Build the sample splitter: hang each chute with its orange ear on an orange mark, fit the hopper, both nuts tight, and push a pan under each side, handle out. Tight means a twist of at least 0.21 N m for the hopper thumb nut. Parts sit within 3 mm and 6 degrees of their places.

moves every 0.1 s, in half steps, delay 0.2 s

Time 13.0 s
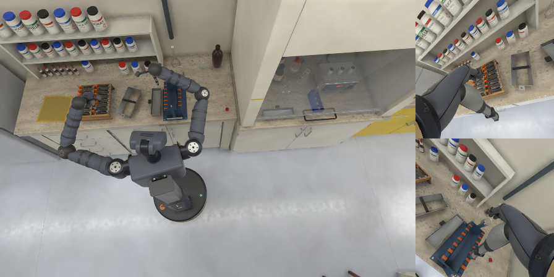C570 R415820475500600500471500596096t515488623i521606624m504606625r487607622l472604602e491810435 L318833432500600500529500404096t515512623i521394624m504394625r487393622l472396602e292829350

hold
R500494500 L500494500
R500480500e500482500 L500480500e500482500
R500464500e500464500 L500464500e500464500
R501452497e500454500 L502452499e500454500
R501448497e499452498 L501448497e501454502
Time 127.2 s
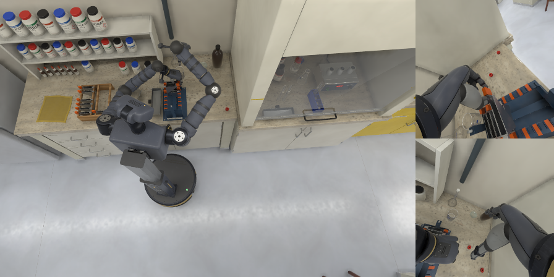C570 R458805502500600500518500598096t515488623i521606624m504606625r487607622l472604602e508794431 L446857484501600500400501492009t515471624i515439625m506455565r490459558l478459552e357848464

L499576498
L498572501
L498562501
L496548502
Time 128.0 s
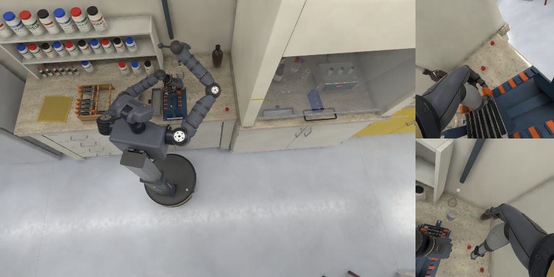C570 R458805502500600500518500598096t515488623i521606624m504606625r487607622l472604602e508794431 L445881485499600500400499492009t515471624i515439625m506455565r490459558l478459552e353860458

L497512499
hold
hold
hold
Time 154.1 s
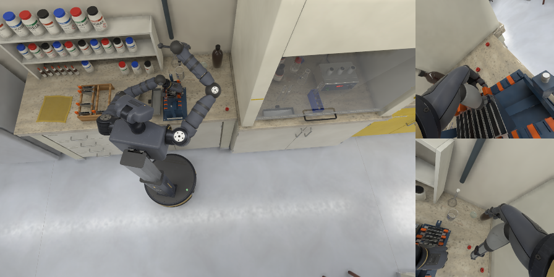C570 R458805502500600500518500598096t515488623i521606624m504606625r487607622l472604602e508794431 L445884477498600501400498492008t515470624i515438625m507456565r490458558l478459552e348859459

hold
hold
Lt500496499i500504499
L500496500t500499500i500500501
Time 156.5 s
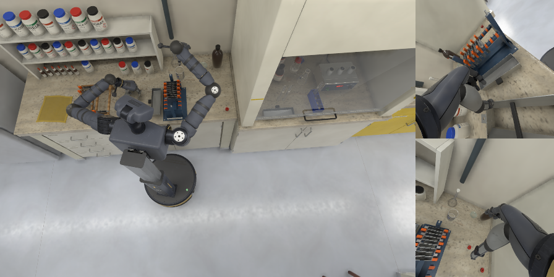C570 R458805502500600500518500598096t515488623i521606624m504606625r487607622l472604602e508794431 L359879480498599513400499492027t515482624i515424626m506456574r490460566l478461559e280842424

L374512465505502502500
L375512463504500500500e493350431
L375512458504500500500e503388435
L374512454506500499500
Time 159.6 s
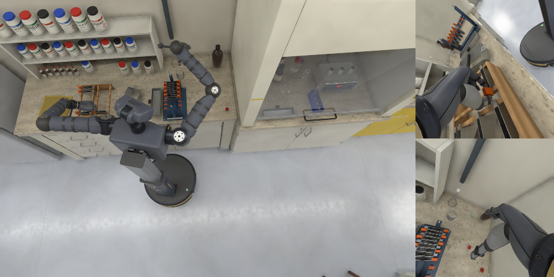C570 R458805502500600500518500598096t515488623i521606624m504606625r487607622l472604602e508794431 L280899453498597524400500493010t515472625i516438626m506456574r490460566l478461559e269803383

Lt501492498i501508497m500500497r500500497l501499497
Lt501491498i502509498
Lm500500497r500500497l501500497
Lm500500497r500500497
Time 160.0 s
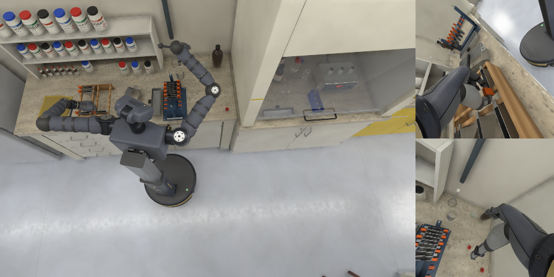C570 R458805502500600500518500598096t515488623i521606624m504606625r487607622l472604602e508794431 L280899453498597524400500493009t515472624i515440626m506456573r490460565l479461558e269803383

Li501509497m500500497l500500498
L500498500t500492498m500500497r500500497l500500498
L500488500
L500474500m500500497r500499498l500499498
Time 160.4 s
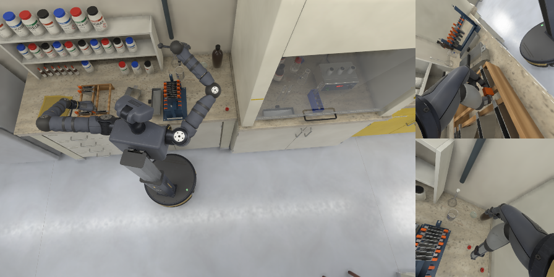C570 R458805502500600500518500598096t515488623i521606624m504606625r487607622l472604602e508794431 L280899453498597524400500493009t516471624i516440626m507456570r490460561l479461555e269803383

L500452500
L500432500
L501420497t502492498m500499499r500499499l500499499
L504416498
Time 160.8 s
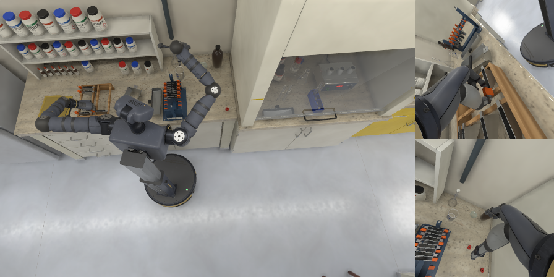C570 R458805502500600500518500598096t515488623i521606624m504606625r487607622l472604602e508794431 L280895453498597524400500493009t515471624i516440626m507456566r490460559l479460553e269801381

L511416504
L526422513e510472484
L556444536
L588468559
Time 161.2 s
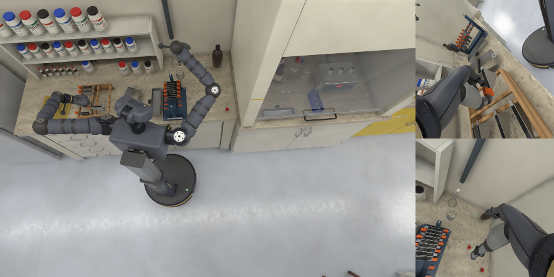C570 R458805502500600500518500598096t515488623i521606624m504606625r487607622l472604602e508794431 L281876453498597524400500493009t516471624i516440626m507455565r490458558l478459552e272795374

L609480580
L619484591
L622486594
L624486588
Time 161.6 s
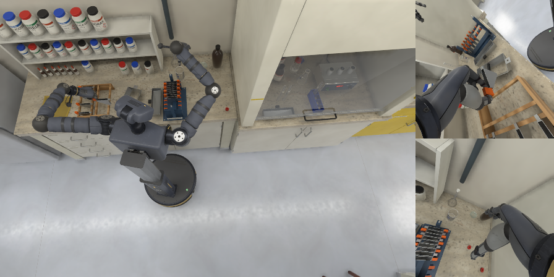C570 R458805502500600500518500598096t515488623i521606624m504606625r487607622l472604602e508794431 L298867464498597524400500493009t516472624i516440626m507455565r490458558l478459552e271795381

L625484577
L626484563
L628484549502498499500
L630484535
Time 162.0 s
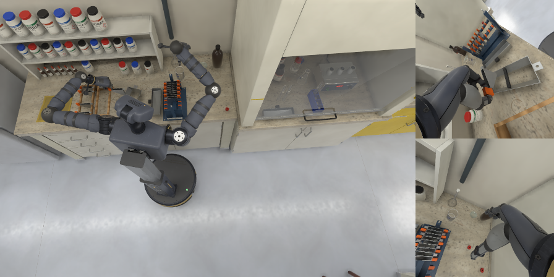C570 R458805502500600500518500598096t515488623i521606624m504606625r487607622l472604602e508794431 L320865481498597524400500493009t516471624i516440626m507455565r490458558l478459552e269812402

L632484514
L633484497
L635484478
L637484464
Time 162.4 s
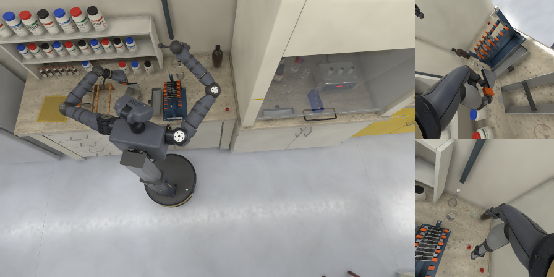C570 R458805502500600500518500598096t515488623i521606624m504606625r487607622l472604602e508794431 L351861491498597524400500493009t516471624i516440626m507455565r490458558l478459552e277832424

L639486452e573524579
L639486443
L639486439
L635486438
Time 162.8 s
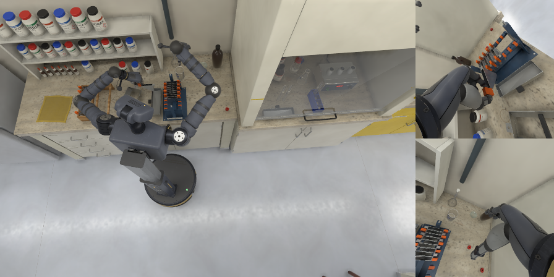C570 R458805502500600500518500598096t515488623i521606624m504606625r487607622l472604602e508794431 L380858485498597524400500493009t516471624i516440626m507455565r490458558l478459552e292840441

L615486449
L593490462
L562494476
L536496488
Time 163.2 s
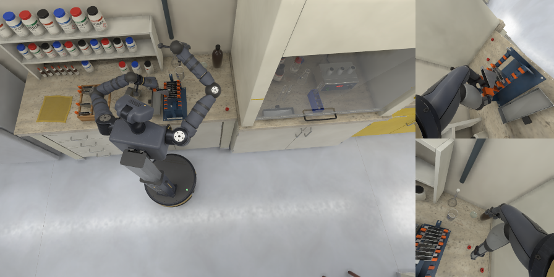C570 R458805502500600500518500598096t515488623i521606624m504606625r487607622l472604602e508794431 L408855473498597524400500493009t516471624i516440626m507455565r490458558l478459552e314843457

L515496495
hold
hold
hold
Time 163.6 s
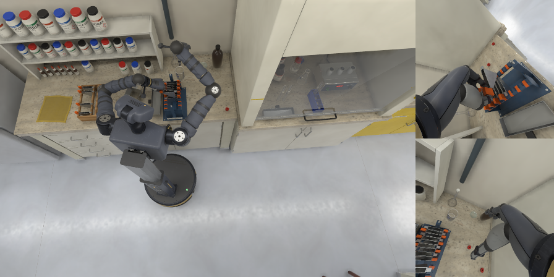C570 R458805502500600500518500598096t515488623i521606624m504606625r487607622l472604602e508794431 L418854469498597524400500492009t516471624i516440626m507455565r490458558l478459552e324843462

L500500500
hold
hold
hold
hold
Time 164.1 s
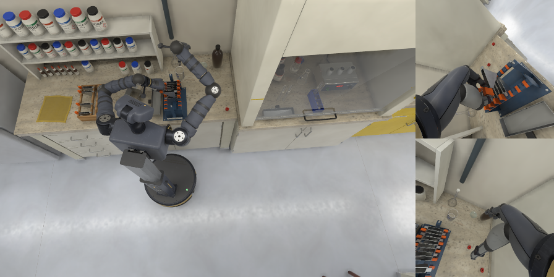C570 R458805502500600500518500598096t515488623i521606624m504606625r487607622l472604602e508794431 L418854470498597524400500493009t516471624i516440626m507455565r490458558l478459552e324843462

L500508500502500499500
L500520500501500497500
L502540499500502496500
L500558500500502496500
L500570500
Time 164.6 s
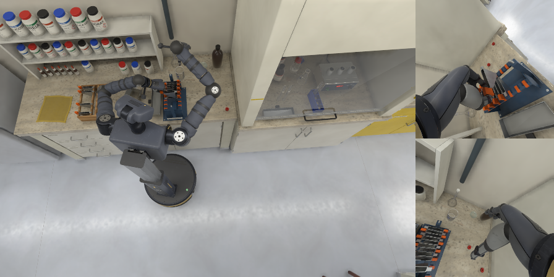C570 R458805502500600500518500598096t515488623i521606624m504606625r487607622l472604602e508794431 L418857470499597525400501493009t516471624i516440626m507455565r490458558l478459552e323844461

L500574500501500497500
L503572501
L503564501
L504548505
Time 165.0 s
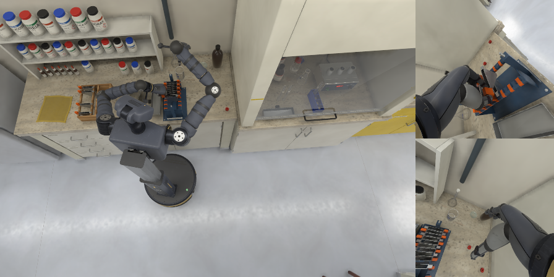C570 R458805502500600500518500598096t515488623i521606624m504606625r487607622l472604602e508794431 L418872470502597525400503493009t516471624i516440626m507455565r490458558l478459552e320852456

L505534506
L506524504
L505518502
L503514501
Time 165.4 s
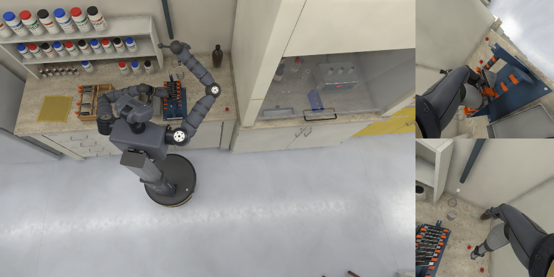C570 R458805502500600500518500598096t515488623i521606624m504606625r487607622l472604602e508794431 L419882471502597525400503493009t516471624i516440626m507455565r490458558l478459552e318857452

L500510500
L500506500
hold
hold
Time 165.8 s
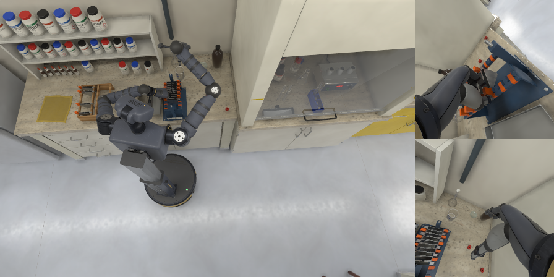C570 R458805502500600500518500598096t515488623i521606624m504606625r487607622l472604602e508794431 L420885471502597525400504493009t516471624i516440626m507455565r490458558l478459552e319859451

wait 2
L500500500t500496499i500504499
L500498500t500499500i500499500
Lt500501500i500499500
L500496500t500503500i500498500
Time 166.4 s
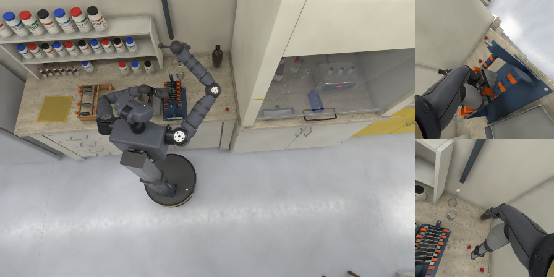C570 R458805502500600500518500598096t515488623i521606624m504606625r487607622l472604602e508794431 L420885471502597525400503493010t516472624i516440626m507455565r490458558l478459552e319859451

L500488500t500504500i500497500
L500478500t500507500i500490500m500500502r500500502l500500501
L497458499t500510500i500486499m500501505r500502503l501502503
L491442504500496500500t499506500i499490499m500500504r500501506l501503504
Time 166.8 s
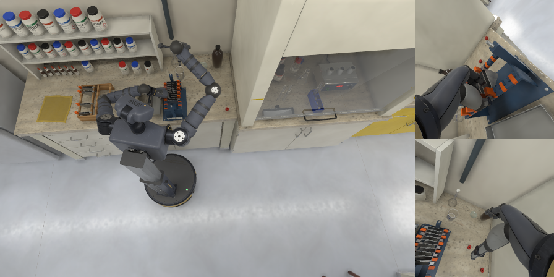C570 R458805502500600500518500598096t515488623i521606624m504606625r487607622l472604602e508794431 L420883471502597525400504493015t516475624i516436626m507455565r490458558l478459552e319859452

L470446520500484500500m500501505l500501502
L445468538498470501500m500501505l500500502
L420490565496454500500r500500502l500500502
L402504589495442498500r500500502l501501503
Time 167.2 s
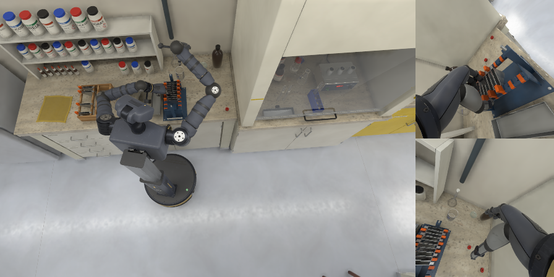C570 R458805502500600500518500598096t515488623i521606624m504606625r487607622l472604602e508794431 L416873474500597525401504486028t515483624i515424625m507456571r490460563l478461555e318854454

L392512605495436498500l500500502
L390512610495436498500l500500502
L390512610495436498500e462484480
L389512608497434499500e472484486
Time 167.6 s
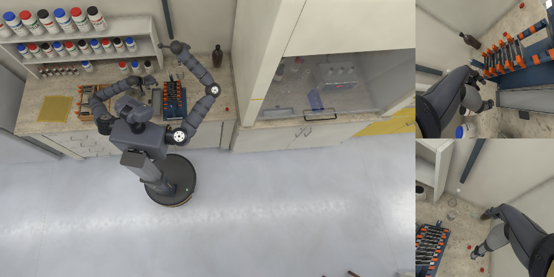C570 R458805502500600500518500598096t515488623i521606624m504606625r487607622l472604602e508794431 L394874493492598519416504446027t515483624i515424625m507457574r490460566l479461558e306851449

L388510602497434499500
L387510594497434497500
L384512582498436496500
L380512568500436496500
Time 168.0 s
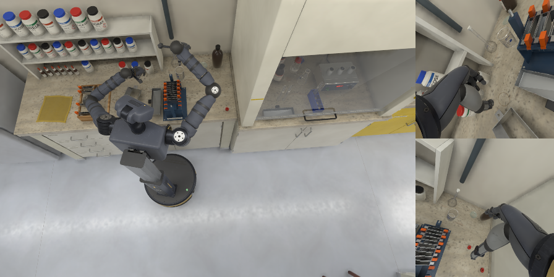C570 R458805502500600500518500598096t515488623i521606624m504606625r487607622l472604602e508794431 L370876515486599510451502413027t515483624i515424625m507457574r490460566l478461559e300849445

L378512551500434496500
L377512539500434496500
L374514522498434496500
L372512508500434496500e476490480
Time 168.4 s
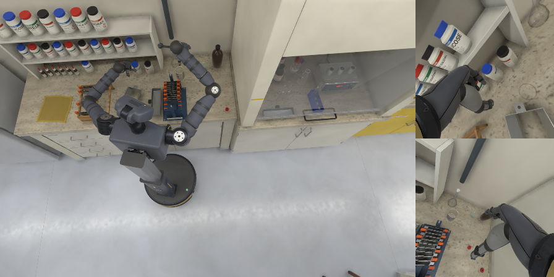C570 R458805502500600500518500598096t515488623i521606624m504606625r487607622l472604602e508794431 L344879528488599502497502400027t515483624i515424625m507457574r490460566l478461559e297848443

L371512491501436497500e468486473
L367512477501436497500e465486467
L363512464503434497500e462488460
L362510453503434497500e459484455
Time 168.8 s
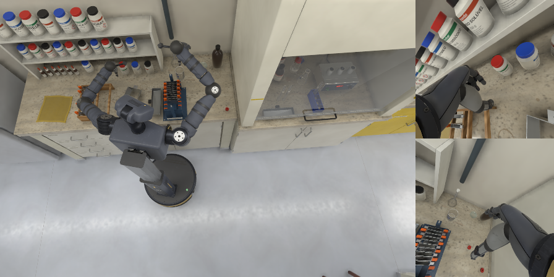C570 R458805502500600500518500598096t515488623i521606624m504606625r487607622l472604602e508794431 L316882528491600497544501410027t515483624i515424625m507457574r490460566l478461559e292846438

L361512442503436497500e458480451
L361512436503436497500e459476448
L359512432503434497500e462470451
L360510430504434498500
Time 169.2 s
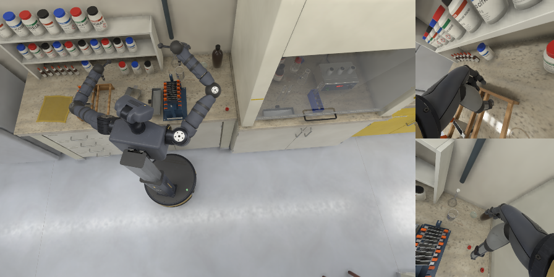C570 R458805502500600500518500598096t515488623i521606624m504606625r487607622l472604602e508794431 L287884517496600496581501441027t515483624i515424625m507457574r490460566l478461559e283843429

L366510434504438498500
L378510444504442500500
L400508460503452501500
L427508476502464499500
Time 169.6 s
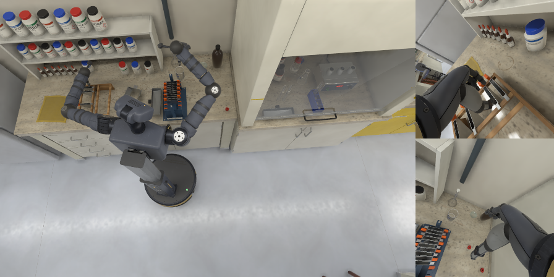C570 R458805502500600500518500598096t515488623i521606624m504606625r487607622l472604602e508794431 L258886503500600499599500484027t515483624i515424625m507457574r490460566l478461559e276836419

L457512489500480500500
L483514497501492502500
L497510499501498502500
L500504500
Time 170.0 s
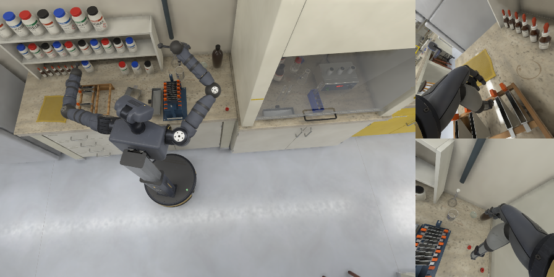C570 R458805502500600500518500598096t515488623i521606624m504606625r487607622l472604602e508794431 L244889498501600500600499507027t515483624i515424625m507457574r490460566l478461559e276836419

hold
hold
hold
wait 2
L500508500t500495500i500504500
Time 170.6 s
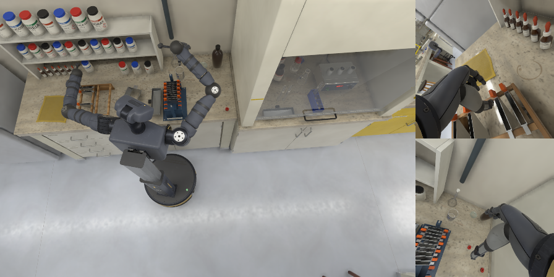C570 R458805502500600500518500598096t515488623i521606624m504606625r487607622l472604602e508794431 L244890498500600500600500508027t515483624i515424625m507457574r490460566l478461559e276837419

L499518498
L499530498t500495500i500504500
L499536498t500495500i500504500
L500534500t500496500i500504500
L500524500t500496500i500504500
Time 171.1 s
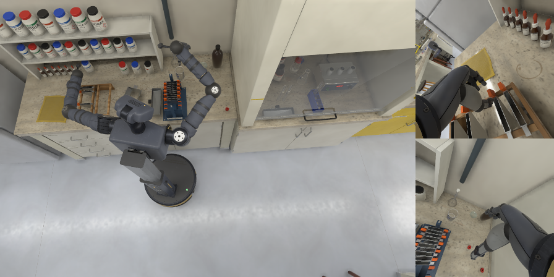C570 R458805502500600500518500598096t515488623i521606624m504606625r487607622l472604602e508794431 L244893498500600500600500507021t515478624i515428625m507457574r490460566l478461559e277838419

L500512500t500495500i500504500
Lt500495500i500504500
Lt500495500i500504500
Lt500495500i500504500
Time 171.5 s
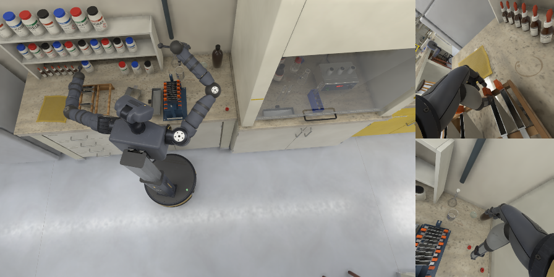C570 R458805502500600500518500598096t515488623i521606624m504606625r487607622l472604602e508794431 L243899498500600500600500507013t515473625i515433625m507457574r490460566l478461559e278840420

Lt500498500i500505500
Lt500497499i500503499
Lt501492498i501507498m500500497r500500498l501499498
Li501506498r500500497
Lt501491497i501507498m500500497l501500497
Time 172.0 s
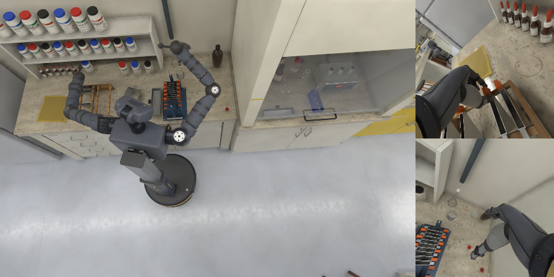C570 R458805502500600500518500598096t515488623i521606624m504606625r487607622l472604602e508794431 L243899498500600500600500507008t515469625i515436625m507457574r490460566l479461559e278840420

Lt500492498m500500497r500500497l500500498
L499498498m500500497r500500497l500500498
L500488500m500500497r500500497l500500498
L498472501
L498450501m500500497r500499498l500499498
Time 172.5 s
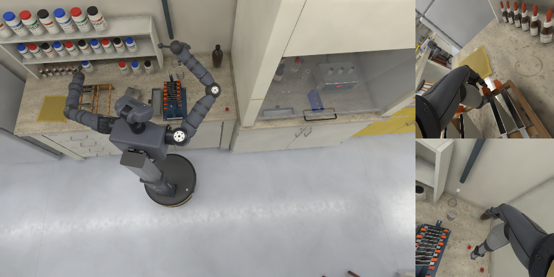C570 R458805502500600500518500598096t515488623i521606624m504606625r487607622l472604602e508794431 L243899498500600500600500507007t515468625i515437625m507456569r490460561l479461556e278840420

L500432500
L500420500
L502416499m500499499r499499499l500499499
L511418499499504498500
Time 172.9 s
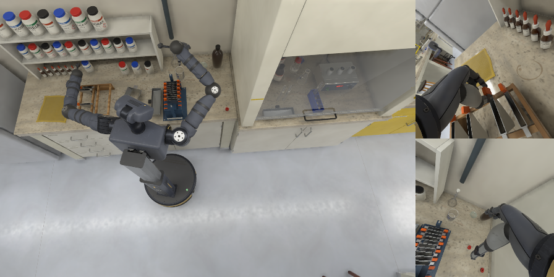C570 R458805502500600500518500598096t515488623i521606624m504606625r487607622l472604602e508794431 L243891498500600500600500508007t515469625i515437625m507456566r490459559l479460554e276837419

L524424500500510500500
L555444501500524500500
L592468504500540500500e485468476
L618482508499550498500
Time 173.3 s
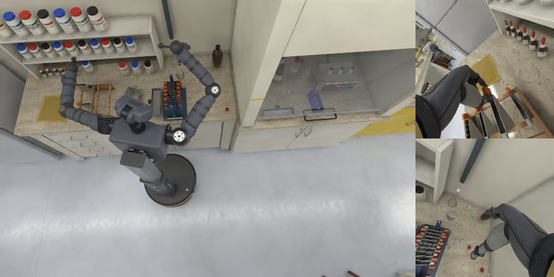C570 R458805502500600500518500598096t515488623i521606624m504606625r487607622l472604602e508794431 L245872498500600500600500504008t515469625i515437625m507455565r490458558l478459552e275832418

L630488511499554498500
L636492515499558498500
L637492516499558498500
L636492515499558498500
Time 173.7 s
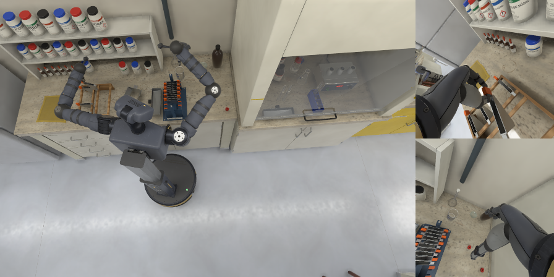C570 R458805502500600500518500598096t515488623i521606624m504606625r487607622l472604602e508794431 L265867500500600500597500476008t515469625i515437625m507455565r490458558l478459552e273827414

L636490515500558500500
L635490511502558499500
L634490509501558497500
L634490505499558498500
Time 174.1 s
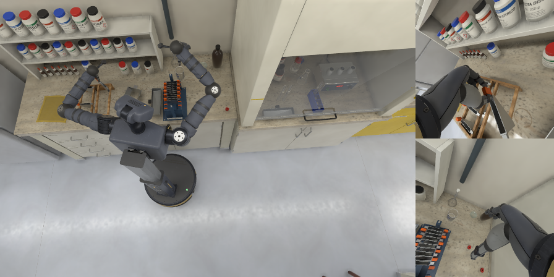C570 R458805502500600500518500598096t515488623i521606624m504606625r487607622l472604602e508794431 L297865503499600500575500434008t515469625i515437625m507455565r490458558l478459552e275832418

L634490500499558498500e532528545
L632490495499556498500e533524544
L630490491499556498500e539524546
L629490485499558498500t502491498r500499499
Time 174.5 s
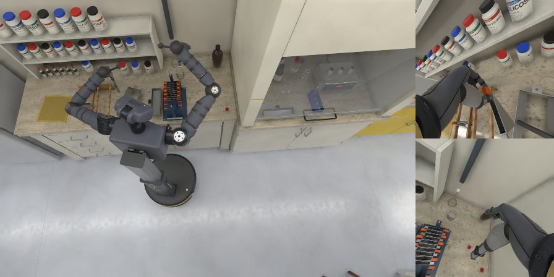C570 R458805502500600500518500598096t515488623i521606624m504606625r487607622l472604602e508794431 L326863505500600500541500409008t515469625i515437625m507455565r490458558l478459552e281839427

L630490480499558498500
L629490474500556500500
L627490470502556499500
L627490464501558497500
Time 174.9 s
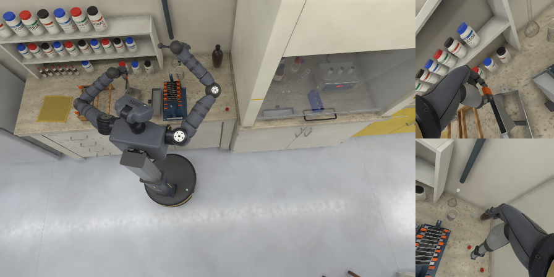C570 R458805502500600500518500598096t515488623i521606624m504606625r487607622l472604602e508794431 L353861502500600499499499400007t515468625i515437625m507455565r490457557l478459552e290844437

L626490458499558498500
L624488454499556498500
L623490452499556498500
L624490450499558498500
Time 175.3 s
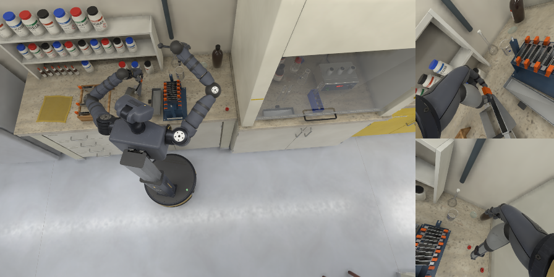C570 R458805502500600500518500598096t515488623i521606624m504606625r487607622l472604602e508794431 L381859495500600500458500409007t516468625i515437625m507455565r490457557l478459552e303848448

L625490447500558500500
L624490443500556500500t500492497e588494539
L621490442499556498500
L620488445499556498500
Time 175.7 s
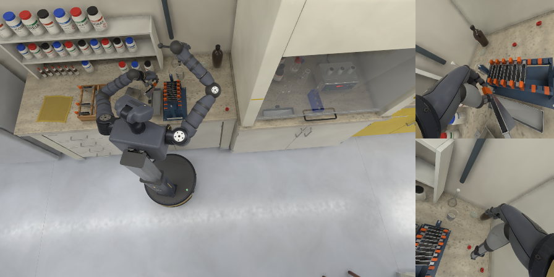C570 R458805502500600500518500598096t515488623i521606624m504606625r487607622l472604602e508794431 L407857484500600500424500435007t516468625i515437625m507455565r490457557l478459552e321849458

L617490449499554498500
L602490458499546498500
L583494469500538500500
L555494481502526499500
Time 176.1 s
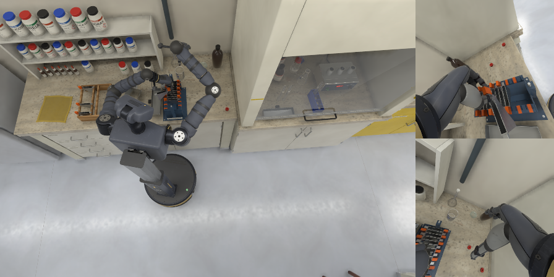C570 R458805502500600500518500598096t515488623i521606624m504606625r487607622l472604602e508794431 L433855473500600500404500471007t515468624i515437625m507455565r490457557l478459552e342847464

L532496488501516497500
L513498494
hold
hold
